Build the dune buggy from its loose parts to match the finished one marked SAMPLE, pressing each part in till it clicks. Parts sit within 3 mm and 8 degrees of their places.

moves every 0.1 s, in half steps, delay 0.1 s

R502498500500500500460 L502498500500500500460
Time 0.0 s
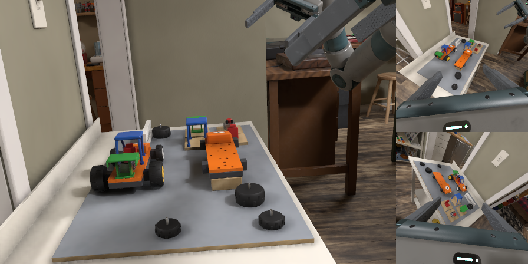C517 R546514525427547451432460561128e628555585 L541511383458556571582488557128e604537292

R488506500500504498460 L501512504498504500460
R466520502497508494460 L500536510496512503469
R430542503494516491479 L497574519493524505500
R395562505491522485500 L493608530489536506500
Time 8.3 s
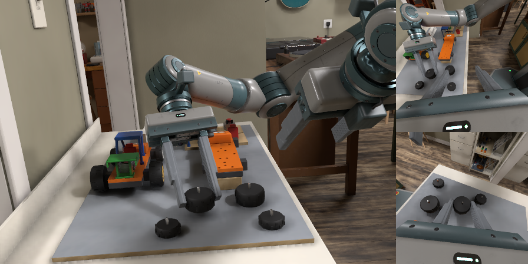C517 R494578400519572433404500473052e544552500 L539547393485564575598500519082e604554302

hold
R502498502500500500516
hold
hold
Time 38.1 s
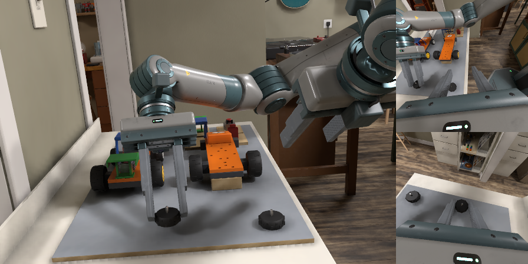C517 R481572386508572431401500488041e539544486 L538547393485564575598500519061e608496283

R564442605549488516500e482450554
R579476639564486520500e487456567
R588492654571484523500e484440576
R589498658575484522500e481406584
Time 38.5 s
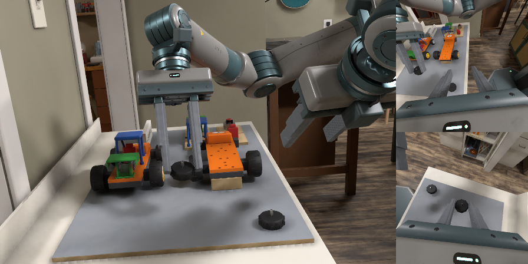C517 R492559404503589455402493481041e535533499 L538547394485564575598500519061e608496283

R589500660577484524500e482374588 L499500506
R589500662577484522500e487352581 L490502526500502500500
R591500661577484522500 L476508553500504500500
R590498664576484520500e501338540 L456516592500508500500e409500565
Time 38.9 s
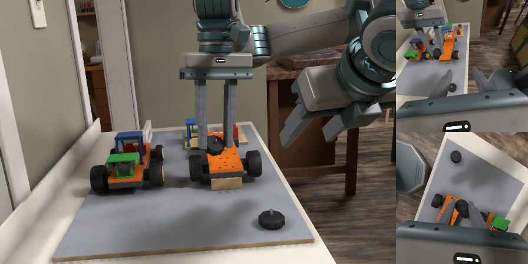C517 R507559430489599497406489468041e533511514 L537547396486564575598500519061e604496285

R589498660576484520500e505328519 L439522623500510500500
R587494662577486522500e511310494 L430524643500512500500
R589496662575486522500e515336469 L428526652500512500521
R577502637564488518500e514376449 L428526654500510502500
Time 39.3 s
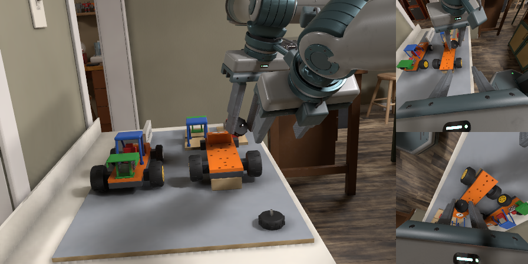C517 R521559457473589537411492455041e534483515 L527551416491564576599499512064e583497302

R563510611553492514500e510408436 L426526654500510502500
R543524574536496508500e503448435 L427526650500510502500
R527536544521498507500e497486446 L430526643500510502500
R514546522511498502500e491520467 L445528612500508502500
